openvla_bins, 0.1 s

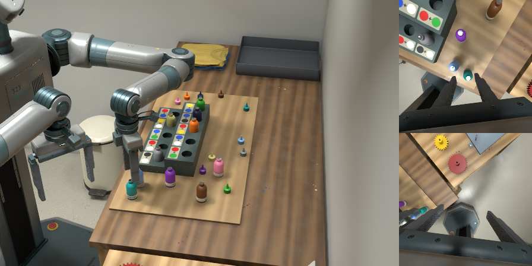R -356 141 1473, 0 82 57, -83 32 -46, 128. L -216 123 1743, 0 81 58, 44 52 -73, 54. Base. Camera 1211, 0 -82 -57

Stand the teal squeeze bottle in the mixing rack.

128 128 128 128 128 128 255 128 128 128 128 128 128 107 128 128 128
